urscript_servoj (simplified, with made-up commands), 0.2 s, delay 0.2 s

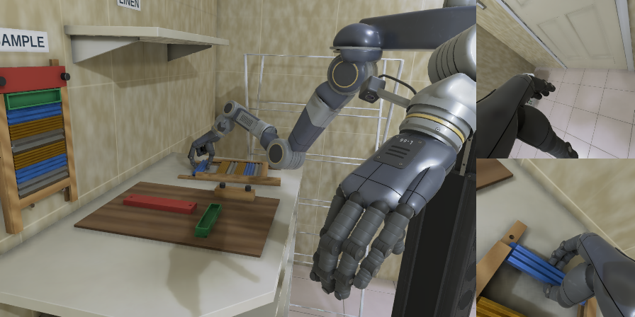R joints 68 38 20 67 16 -78 -48, 263 -715 23, 1 0 -100, 78 -63 1, 27, tips 15 25 124, 24 67 125, 6 67 125, -10 43 56, -22 42 51. L joints 46 63 -57 106 43 -97 34, 522 217 221, 0 0 -100, -100 0 0, 96, tips 15 12 123, 21 -106 124, 4 -106 125, -13 -107 122, -28 -104 102. Torso joints 630. Base. Camera 817 430 426, -51 -81 -28, -85 52 4
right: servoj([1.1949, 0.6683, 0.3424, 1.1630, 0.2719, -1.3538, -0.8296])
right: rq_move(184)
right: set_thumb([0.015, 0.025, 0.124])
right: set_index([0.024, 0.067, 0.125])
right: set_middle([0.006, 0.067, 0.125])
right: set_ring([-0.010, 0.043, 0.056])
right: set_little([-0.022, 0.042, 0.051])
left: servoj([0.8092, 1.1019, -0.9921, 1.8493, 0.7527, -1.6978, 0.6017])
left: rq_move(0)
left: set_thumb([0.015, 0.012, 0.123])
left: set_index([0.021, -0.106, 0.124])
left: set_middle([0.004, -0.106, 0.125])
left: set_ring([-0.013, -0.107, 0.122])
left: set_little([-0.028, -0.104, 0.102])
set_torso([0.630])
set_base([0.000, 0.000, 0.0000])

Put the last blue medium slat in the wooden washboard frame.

right: servoj([1.2030, 0.6312, 0.3501, 1.2246, 0.2844, -1.3882, -0.8406])
right: rq_move(222)
right: set_thumb([0.016, 0.041, 0.120])
right: set_index([0.022, 0.060, 0.123])
right: set_middle([0.006, 0.060, 0.122])
right: set_little([-0.021, 0.042, 0.051])
left: servoj([0.8087, 1.1019, -0.9923, 1.8484, 0.7525, -1.6973, 0.6016])
